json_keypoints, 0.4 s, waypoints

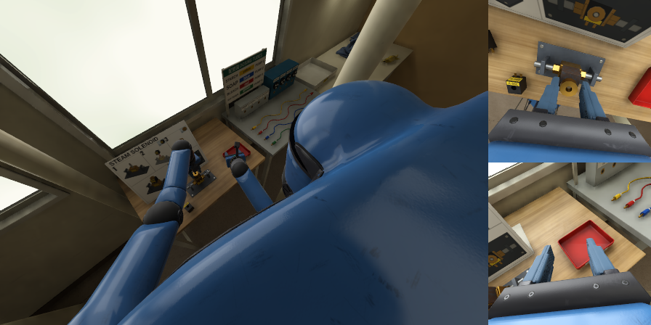R 494 -354 162, 72 -39 -58, -48 -88 0, 58. L 557 -138 126, 0 0 -100, 6 -100 0, 37. Base. Camera 80 -47 906, 38 -36 -85, -69 -72 0
{"right": {"points": [408.1, -306.9, 231.0, 513.0, -319.5, 162.0, 475.6, -388.0, 161.8]}, "left": {"points": [556.9, -138.9, 245.8, 558.5, -166.8, 125.7, 554.9, -110.0, 125.9]}, "base": [0.0, 0.0, 0.000]}

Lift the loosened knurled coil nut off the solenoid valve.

{"left": {"points": [555.5, -137.5, 245.5, 556.7, -147.7, 125.5, 555.5, -127.8, 125.5]}}
